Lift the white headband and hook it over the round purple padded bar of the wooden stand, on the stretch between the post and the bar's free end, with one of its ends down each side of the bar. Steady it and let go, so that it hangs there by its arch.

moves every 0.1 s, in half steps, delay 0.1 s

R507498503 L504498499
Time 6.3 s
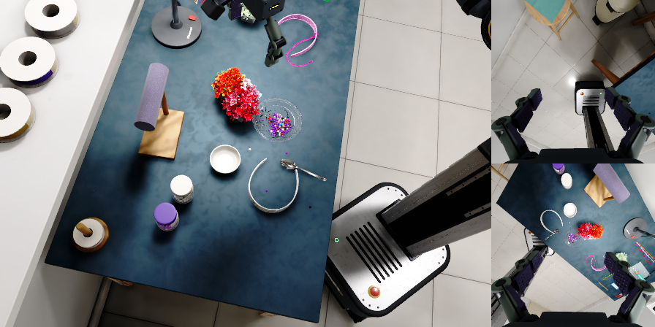C568 R516654372500600500445500584106e577615423 L562714195500600500445500584106e630666240

R506500501
R506510501500498500500
R504526499502494500500
R502546498502488500500e489542496
R501568494504484499500e491556496 L502498502
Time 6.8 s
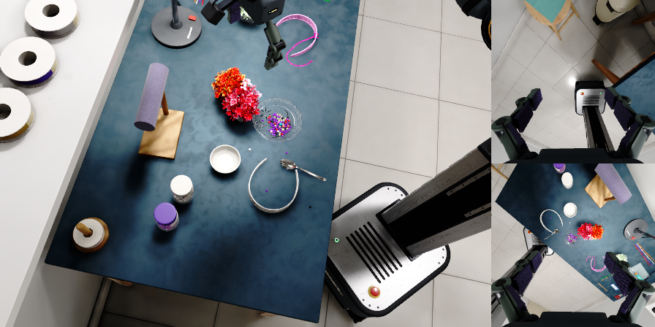C568 R515657372501600501443500582106e576616423 L562714195500600500445500584106e630666240

R504588489504480499500e485578489
R507606484504476499500e488590484
R512618479504472499500e494608479
R521630471504470499500
R530636465504468499500
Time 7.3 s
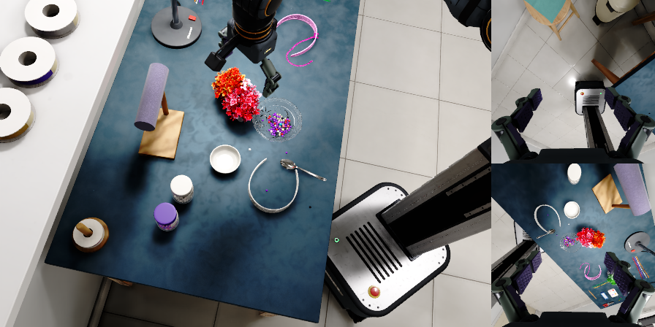C568 R515679368502600504430499571106e574632421 L562714195500600500445500584106e630666240

R538640457502468500500
R547640451502468500500
R558636445500470500500
R567628441500472500500
R575616439500474502500
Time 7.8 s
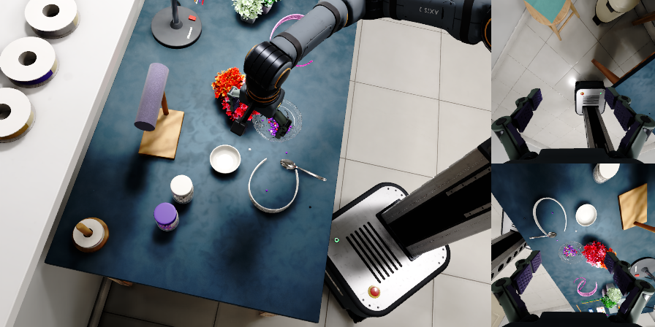C568 R524711358502600506414499552106e580662413 L562714195500600500445500584106e630666240

R579604439500476502500
R582590442500480500500
R581576446500484500500
R578560451500486500500
R573548458502490500500
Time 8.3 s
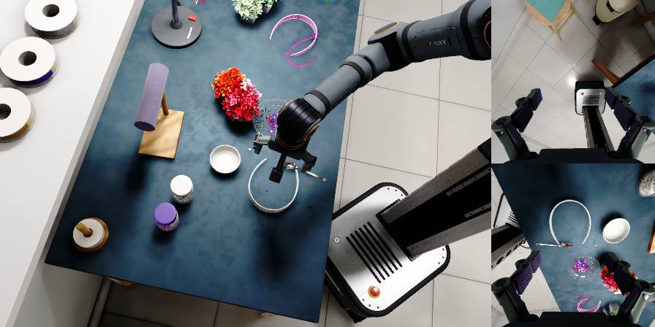C568 R541733345501600506407499537106e598686398 L562714195500600500445500584106e630666240

R564538464502492498500
R555528470502494498500
R544520476502496498500
R534512485
R523508491
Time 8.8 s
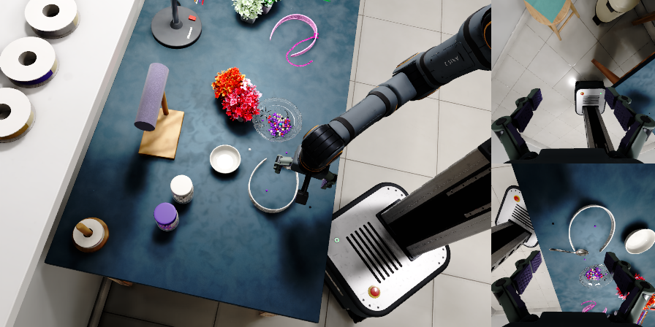C568 R554740338502600507405499532106e615695385 L562714195500600500445500584106e630666240

hold
R506500499500498500500
hold
hold
hold
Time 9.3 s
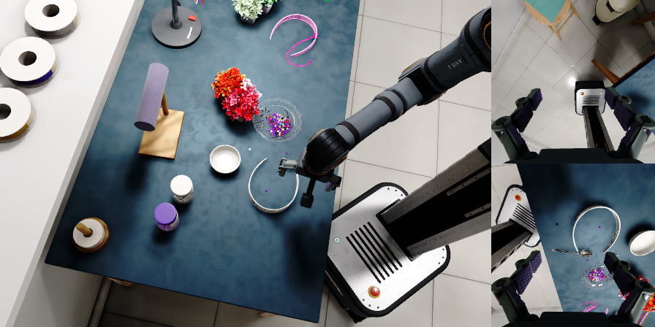C568 R556741337502600507405500531106e618696383 L562714195500600500445500584106e630666240

hold
hold
R502496502
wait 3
R502502502500500500492
R502508502500500500471
R502518502
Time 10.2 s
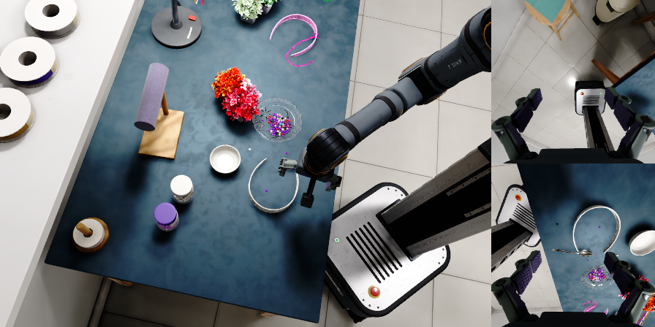C568 R556741337502600507405500531106e618696383 L562714195500600500445500584106e630666240

R502528502500502500460
R501540504500502500460
R501548504500500500460
R501556504500500500462
R503560504500500500475
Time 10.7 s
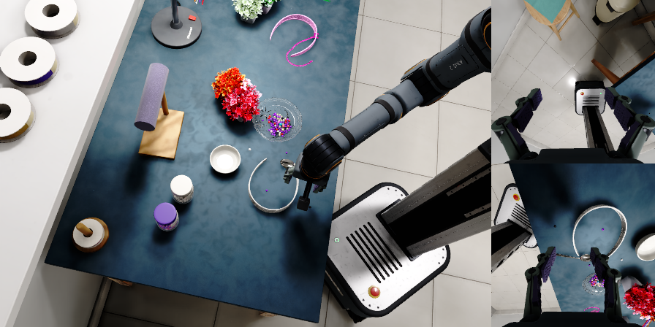C568 R556750338503600508405500531056e620696382 L562714195500600500445500584106e630666240

R503560504
R503556504
R501550504
R501542504
R500532502
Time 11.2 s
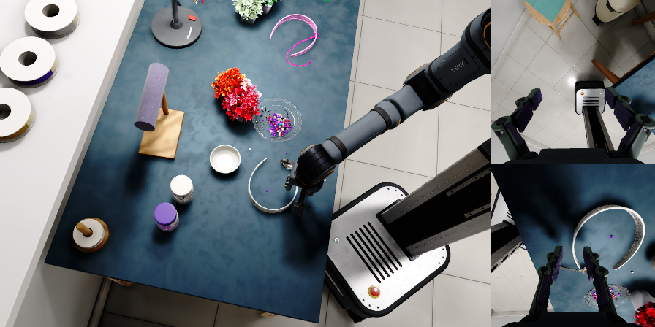C568 R556763339503600508405500531038e621697380 L562714195500600500445500584106e630666240

R502524502
R502516502
R502510502
hold
hold
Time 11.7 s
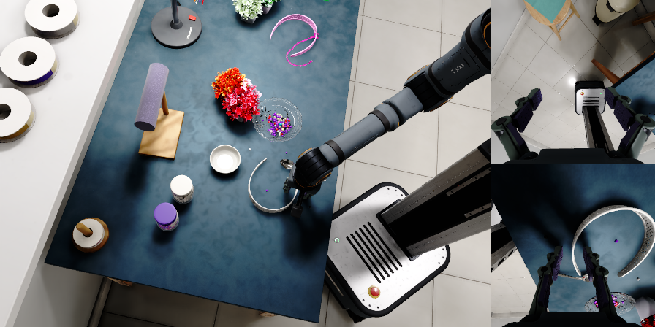C568 R556768339503600508405500531038e621697379 L562714195500600500445500584106e630666240

R502500500
R502498500498500500462
hold
hold
hold
hold
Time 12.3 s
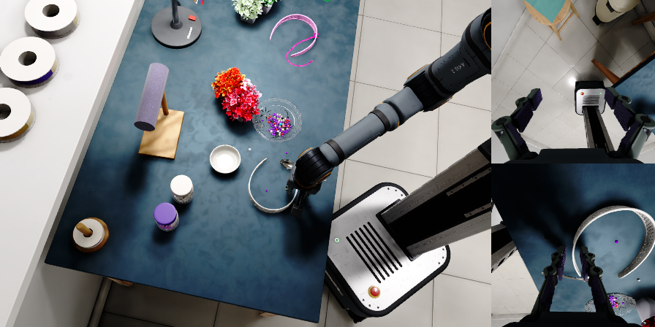C568 R556768339503600507405500531019e621697379 L562714195500600500445500584106e630666240

hold
hold
hold
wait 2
R504494497
R507488492
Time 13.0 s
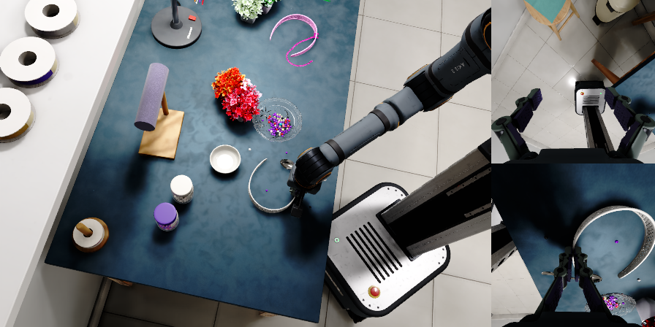C568 R556768339503600507405500531002e621697379 L562714195500600500445500584106e630666240

R511478485
R516470478
R514456477497498496500
R506444480492494493500
R490430490488490490500
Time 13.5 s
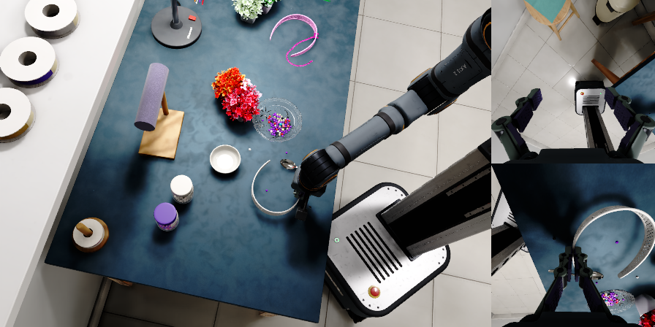C568 R558763335503600507405501531002e624698377 L562714195500600500445500584106e630666240

R474422501483486485500
R456414513476482483500
R442408524471478479500
R435404532469478478500
R432402535467480478500
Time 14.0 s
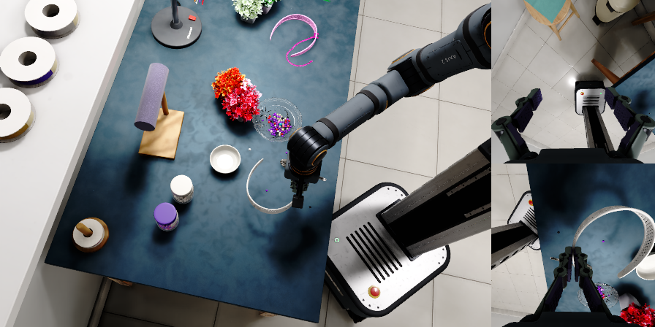C568 R552746335513599493403514519002e609693389 L562714195500600500445500584106e630666240

R428400536463484481500
R426400536462488483500
R424400536458492486500
R422404537457496489500
R420408537456500493500
